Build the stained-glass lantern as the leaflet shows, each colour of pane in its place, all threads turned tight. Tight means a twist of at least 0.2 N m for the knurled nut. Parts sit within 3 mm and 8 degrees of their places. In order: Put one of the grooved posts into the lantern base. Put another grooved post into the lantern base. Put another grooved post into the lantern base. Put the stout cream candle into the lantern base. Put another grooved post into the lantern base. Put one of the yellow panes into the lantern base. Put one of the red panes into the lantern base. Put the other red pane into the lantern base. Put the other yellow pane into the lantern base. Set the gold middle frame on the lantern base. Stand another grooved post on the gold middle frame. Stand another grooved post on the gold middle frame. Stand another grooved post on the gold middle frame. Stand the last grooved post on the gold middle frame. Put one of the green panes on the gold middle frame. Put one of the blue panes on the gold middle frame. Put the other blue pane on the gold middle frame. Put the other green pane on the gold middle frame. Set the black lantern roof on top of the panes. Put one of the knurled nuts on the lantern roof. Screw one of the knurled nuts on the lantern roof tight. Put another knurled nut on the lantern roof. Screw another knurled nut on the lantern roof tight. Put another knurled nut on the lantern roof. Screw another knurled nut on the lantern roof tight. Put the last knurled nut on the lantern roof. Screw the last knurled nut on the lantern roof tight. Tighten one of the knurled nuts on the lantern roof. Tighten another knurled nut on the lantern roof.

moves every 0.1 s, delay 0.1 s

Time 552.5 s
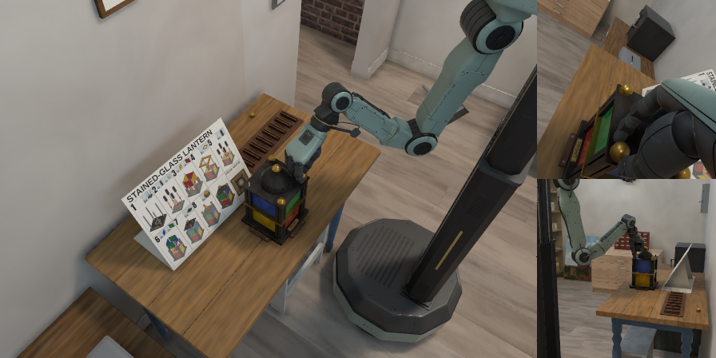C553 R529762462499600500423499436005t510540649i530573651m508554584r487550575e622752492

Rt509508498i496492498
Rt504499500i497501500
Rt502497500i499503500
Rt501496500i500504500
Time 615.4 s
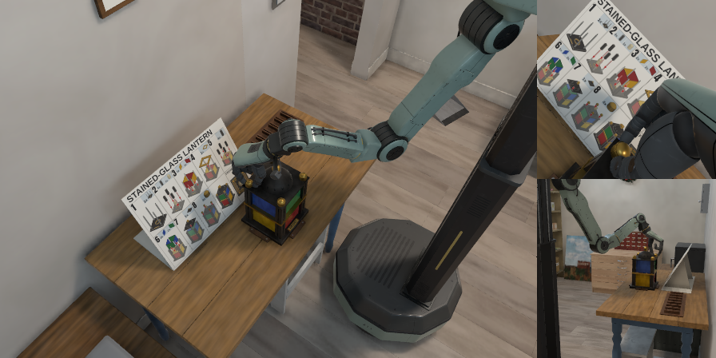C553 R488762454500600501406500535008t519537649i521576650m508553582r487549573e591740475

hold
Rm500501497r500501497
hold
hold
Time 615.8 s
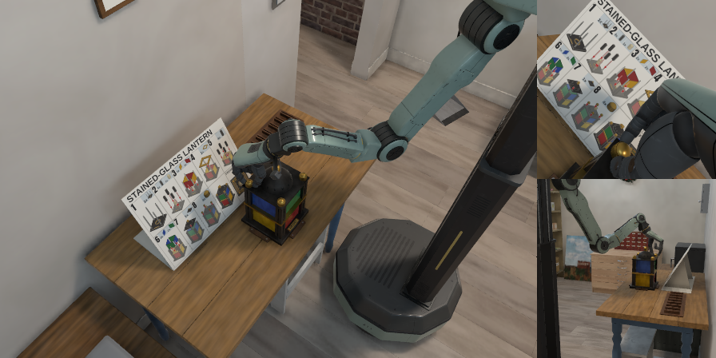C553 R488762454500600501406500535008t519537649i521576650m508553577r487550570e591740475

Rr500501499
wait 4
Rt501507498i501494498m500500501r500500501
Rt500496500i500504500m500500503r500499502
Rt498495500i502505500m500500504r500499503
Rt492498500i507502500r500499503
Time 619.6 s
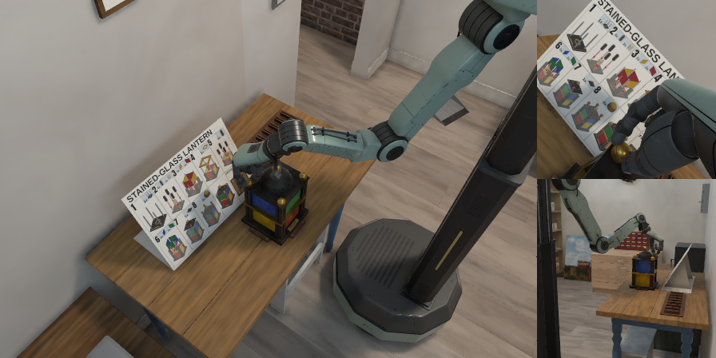C553 R488762454500600500406500534000t506545649i533567650m508554585r487550575e591739475

Rt514507497i494493496
Rt516508497i494492496
Rt516509497i494491496
Rt517510497i495490496
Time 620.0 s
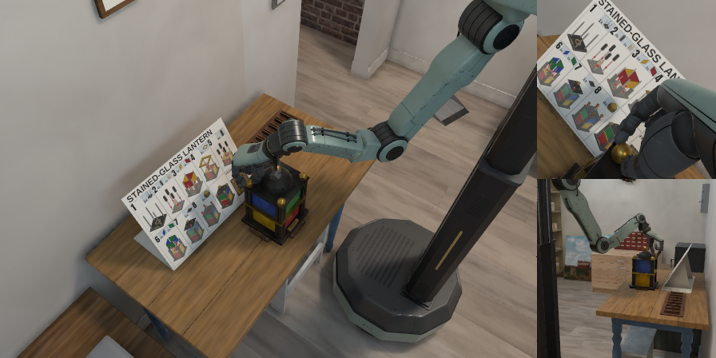C553 R488762454500600500406500534002t506542648i529571649m508554585r487550575e591740475

Rt516512497
Rt508497501i496503501
Rt508495501i498505501
Rt507493501i499506500
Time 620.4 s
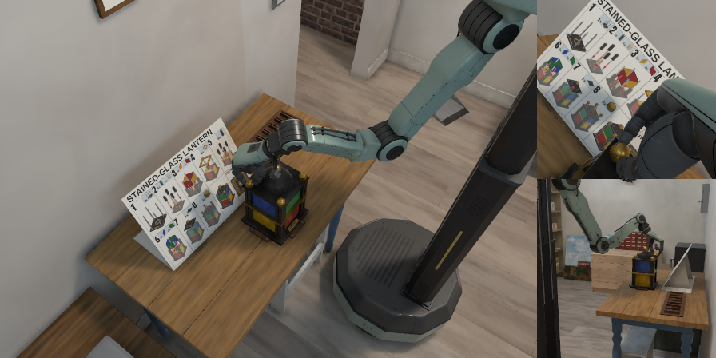C553 R488762455500600501406500534006t512539648i522574650m508554585r487550575e591740476

Rt500496500i503504500
Rt491499500i508501500
Rt486505500i513496500
Rt485508500i513492500
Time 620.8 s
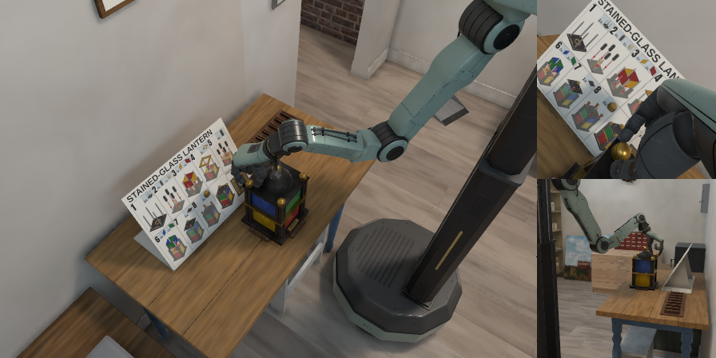C553 R488762454500600501406500535014t516533649i525580650m508554585r487550575e591740475

Rt492509500i508492500
Rt501510499i500491498
Rt509513499i494488497
Rt511513498i493487496
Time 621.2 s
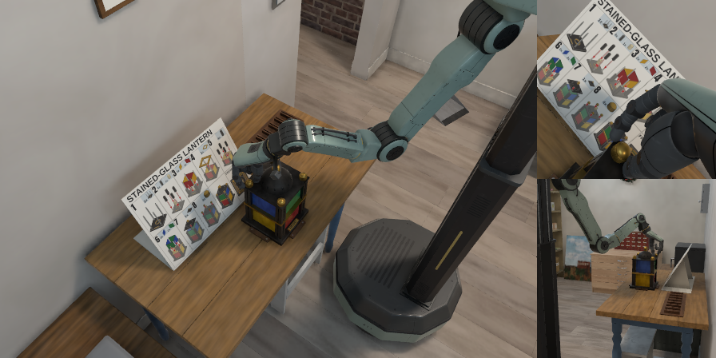C553 R488762454500600501406500535000t503543649i537570650m508554585r487550575e591739475

Rt511506500i495493498
Rt511506499
Rt512506499i495493497
Rt514507498i495493496
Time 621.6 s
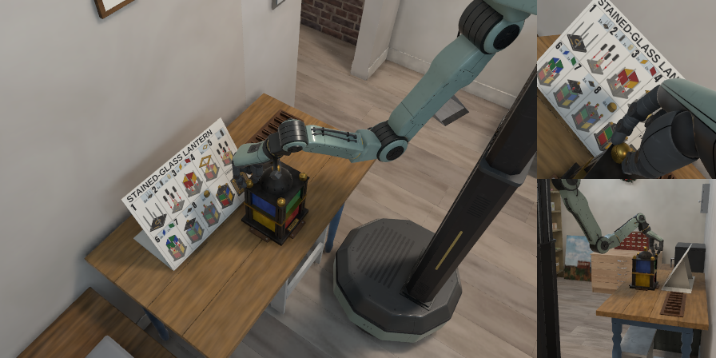C553 R488762454500600500406500534000t505545649i533568650m508554585r487550575e591739475

Rt516508498i494493496
Rt518509497i494492496
Ri494492497
Rt519511498i495491497
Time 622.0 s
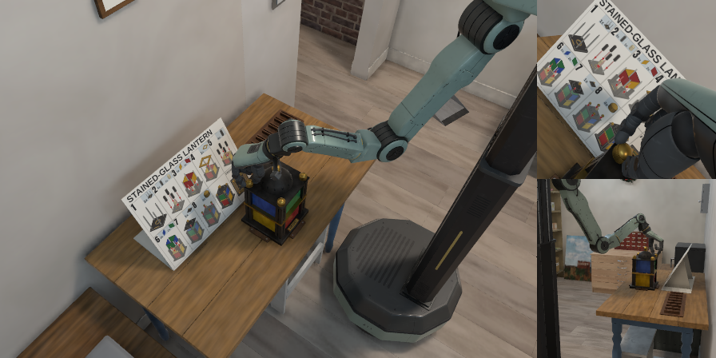C553 R488762453500600500406500534002t505542647i528571649m508554585r487550575e591740475

Rt519513497
Rt509509498i498492498
Rt507500499i499500499
Rt506494501i499506500
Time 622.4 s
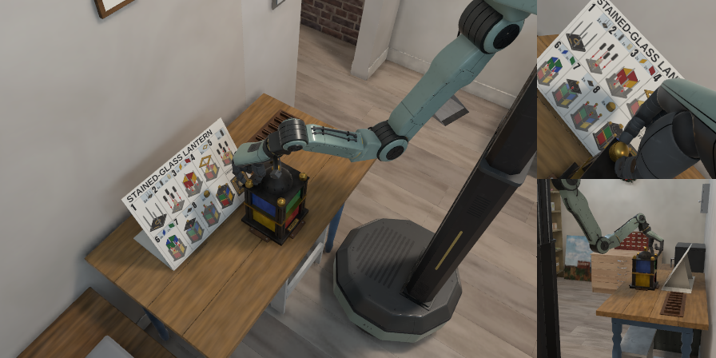C553 R488762455500600501406500534006t513539648i522574650m508554585r487550575e591740476

hold
Rt503497500
hold
hold
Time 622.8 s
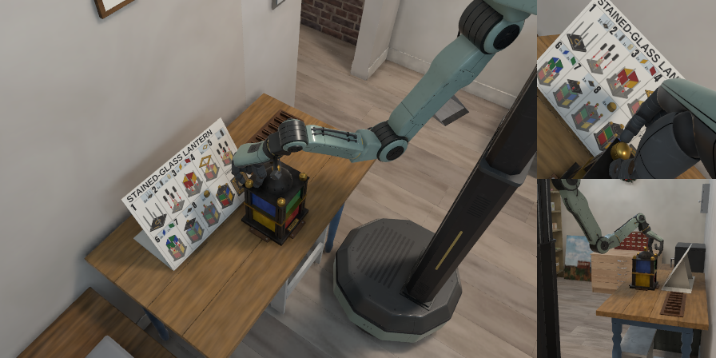C553 R488762454500600501406500535014t519533649i522578650m509554585r487550575e591740475

hold
Rm500500502r500499501
Rt500499500i499500500m499499505r500498504
Rr500498504
Rt500496500i499503500m500500502
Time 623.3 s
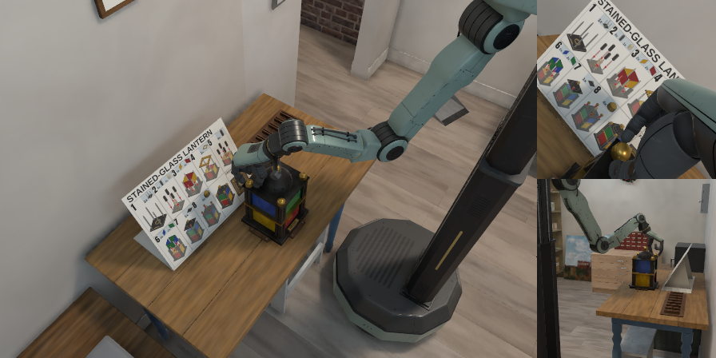C553 R488762454500600501406500535015t519533648i521580650m508553587r487549577e591739475

Rm500500501
hold
hold
hold
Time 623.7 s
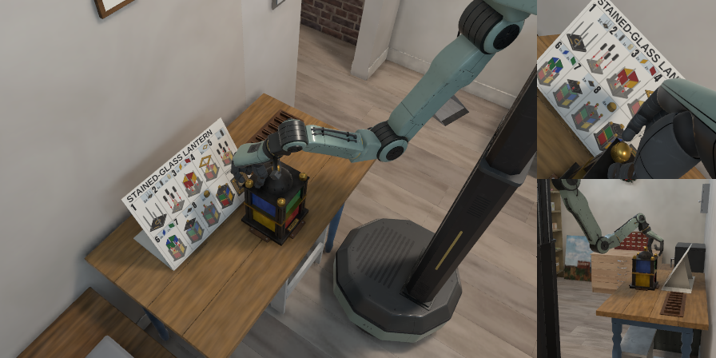C553 R488762454500600501406500535020t519529648i520583650m508553590r487548579e591739475

hold
R500496500
R500491500
R500482500
R500476500
R500475500
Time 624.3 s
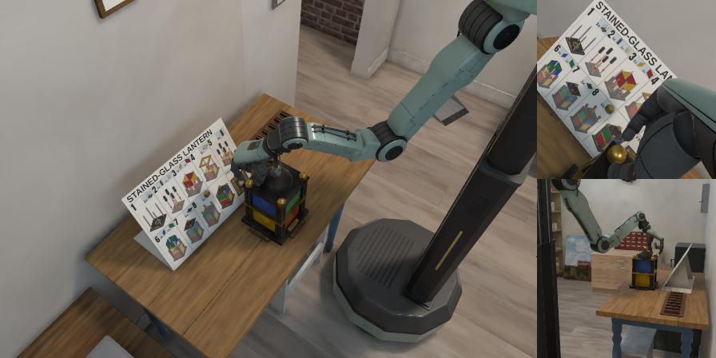C553 R488758454500600500406500535020t519529648i520583650m508553590r487548579e590739475

R500477501
R500484501
R500490500
hold
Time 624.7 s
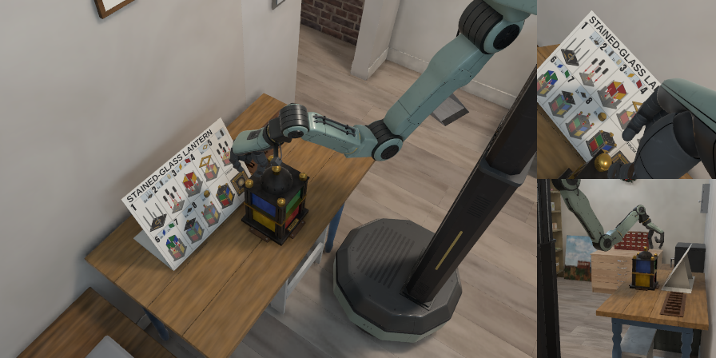C553 R488748454500600500406500535020t519529648i520583650m508553590r487548579e586736474

R500499500
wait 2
Rt500499501i500503501m500500501
Rt500490502i500513502m499501513
Rt500477502i502525502m498512537
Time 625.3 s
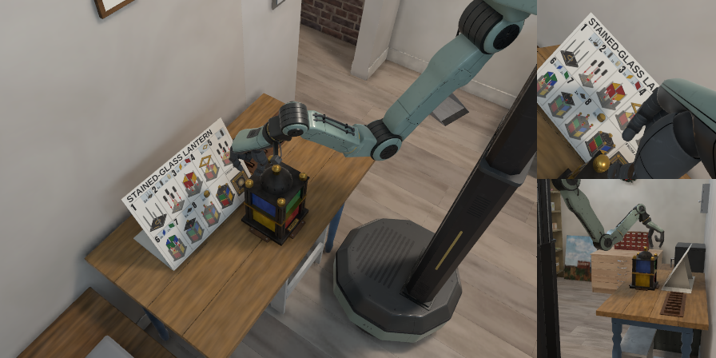C553 R488747454500600501406500535021t519528649i520584650m508553590r487548579e586736473

Rt500466499i506532499m498545553
Rt501473498i507523498m498570542
Rt501481497i508515497m502556519
Ri505507498m503528502
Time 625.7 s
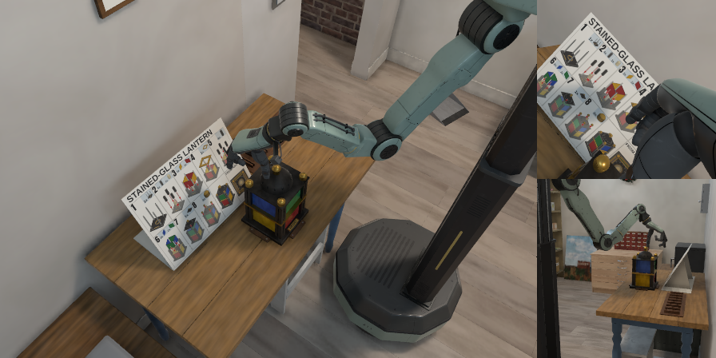C553 R488747454500600501406500535093t519496649i525618651m505596647r487548579e586736473

Rm502509499
hold
R500499500t500503501i501498500m500495500
Rt500506501i501495500m500490500
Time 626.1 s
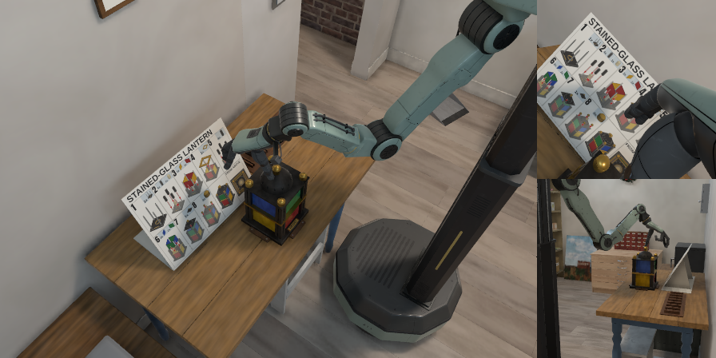C553 R488747454500600501406500535115t520487648i530622650m508625650r487548579e586736473

R500497500500499500500t500509501i500493499m500488500
R500496500500498500500t499510500i500496498m500489500
R500494500500497500500t499510500i500497498m500490501
R501493500499496500500t500510500i500496499m500490500
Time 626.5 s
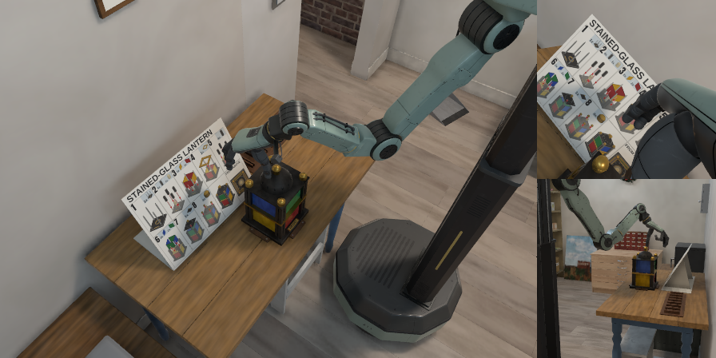C553 R488746454500600501406500533096t520497649i530612651m508612650r487548579e585735473

R500491501499496500500t500511500i500493500m500490500
R500490501500495500500t500511500i500490500m500489500
R500490500500494500500t500510500i500490500m500489500
R500490500500493500500t500510500i500490500m500489500
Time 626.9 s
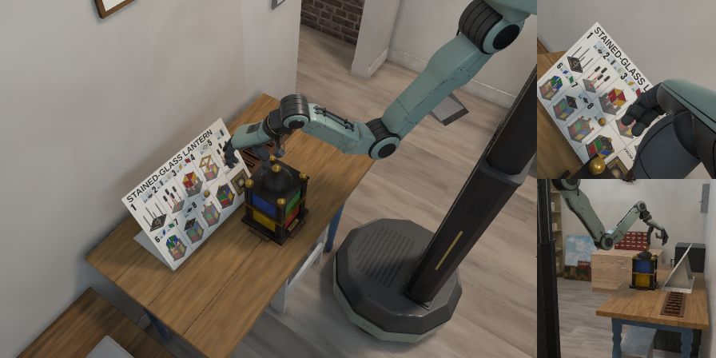C553 R488743454500600500404500527072t519511649i530604650m508599650r487548579e584735474

R500492500500493500500t500510500i500490500m500490500
R500495500500493500500t500509500i500489500m500490500
R500497500500493500500t500509500i500489500m501495500
R500498500500493500500t500501500i500497500m500499500
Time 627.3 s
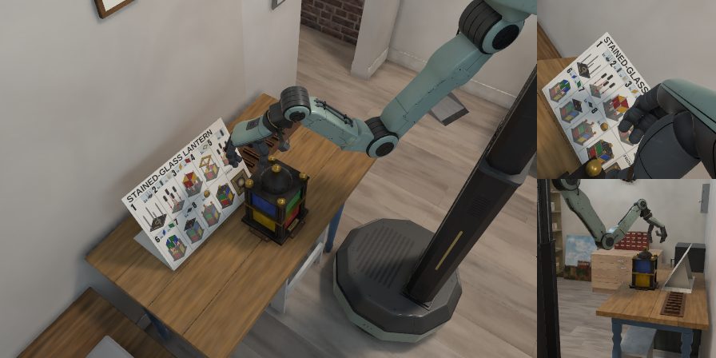C553 R488739454500600500401500516046t519523649i530591650m508585650r487548579e583734475

R500501500499493500500t500503499i500498499m500497499r500500499
R500504500499493500500t500501500i500498500m500498500r500500501
R500506501500493500500t500504500i500495500r500500501
R500507501500493500500t500504500
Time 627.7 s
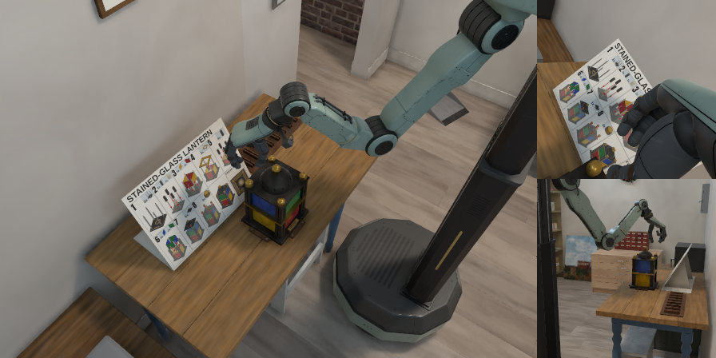C553 R488740454500600500400500505037t519527648i530585650m508581649r487548579e583735477

R501510500500494500500i500499499m500498499r500500499
R501512500500494500500t501508498i500497499m500496498r500500497
R500513500499493500500t500499500i500501500m500501500r500501500
R500514500499493500500t500502499i500499500m500499500r500501500
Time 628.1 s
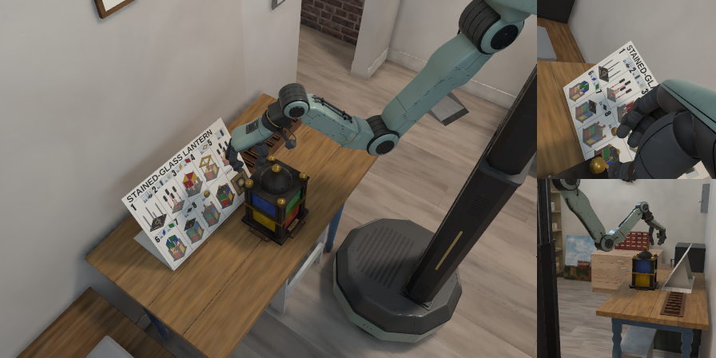C553 R488744454500600500400500495029t520532648i530581649m508579649r487548579e585736479

R500514500500493500500t500506499i500497500m500498500r500501497
R500513500500494500500t501510498i500495499m500495499
R500511500500495501500t501508498i500495499r500500497
R500509500500495501500t499493502i500503501m500504501r500499504
